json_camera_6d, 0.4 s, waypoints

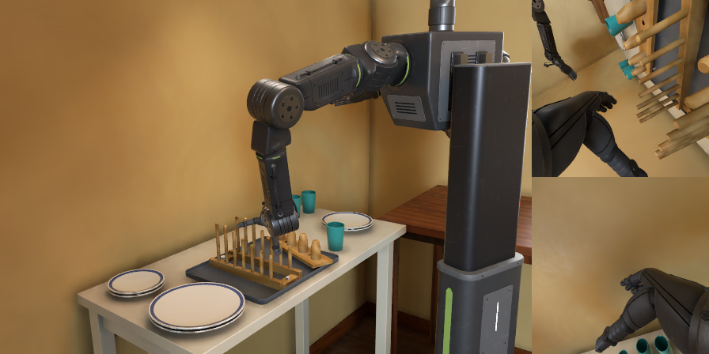R 268 -290 1789, -80 42 -42, -53 -18 83, 81, tips 13 -10 103, 18 89 104, 3 90 105, -11 90 102, -24 88 86. L -37 114 1356, -76 14 63, -59 27 -76, 81, tips 12 20 98, 18 -99 98, 4 -100 100, -11 -100 96, -24 -97 79. Base. Camera 1386, -3 -97 -23
{"right": {"position": [0.268, -0.290, 1.789], "rotation": [-0.276, -0.887, -0.369, -0.525, -0.182, 0.831], "gripper": 0.081, "thumb": [0.013, -0.010, 0.103], "index": [0.018, 0.089, 0.104], "middle": [0.003, 0.090, 0.105], "ring": [-0.011, 0.090, 0.102], "little": [-0.024, 0.088, 0.086]}, "left": {"position": [-0.037, 0.114, 1.356], "rotation": [0.274, 0.953, 0.127, -0.585, 0.270, -0.765], "gripper": 0.081, "thumb": [0.012, 0.020, 0.098], "index": [0.018, -0.099, 0.098], "middle": [0.004, -0.100, 0.100], "ring": [-0.011, -0.100, 0.096], "little": [-0.024, -0.097, 0.079]}, "base": [0.000, 0.000, 0.000]}

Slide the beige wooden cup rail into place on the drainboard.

{"right": {"position": [0.269, -0.289, 1.791], "rotation": [-0.275, -0.887, -0.370, -0.525, -0.183, 0.831], "gripper": 0.081, "thumb": [0.013, -0.010, 0.103], "index": [0.018, 0.089, 0.104], "middle": [0.003, 0.090, 0.105], "ring": [-0.011, 0.090, 0.102], "little": [-0.024, 0.088, 0.086]}, "left": {"position": [-0.037, 0.113, 1.357], "rotation": [0.275, 0.953, 0.126, -0.585, 0.270, -0.765], "gripper": 0.081, "thumb": [0.013, 0.021, 0.098], "index": [0.018, -0.100, 0.098], "middle": [0.004, -0.100, 0.100], "ring": [-0.011, -0.101, 0.096], "little": [-0.023, -0.098, 0.078]}, "base": [-0.008, 0.003, 0.032]}
